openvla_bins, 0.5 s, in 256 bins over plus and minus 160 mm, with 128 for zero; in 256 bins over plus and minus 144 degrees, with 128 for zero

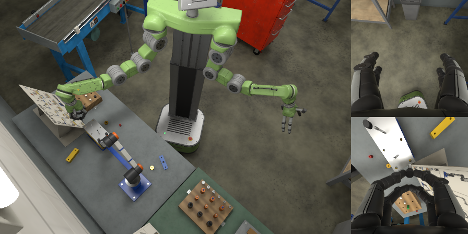R -593 -10 1465, -3 49 87, -93 30 -20, 12, tips 19 -13 146, 18 15 146, -18 4 144, -18 -7 144. L 718 32 1456, 39 68 62, -61 69 -37, 126, tips 18 74 147, 18 -74 147, -18 -74 147, -18 74 147. Base. Camera 1505, 4 -51 -86

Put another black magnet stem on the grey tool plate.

128 135 132 128 128 128 0 128 120 132 128 138 134 128 138 135 128 118 134 128 128 128 128 128 128 255 128 128 128 128 128 128 128 128 128 128 128 128 128 128 128
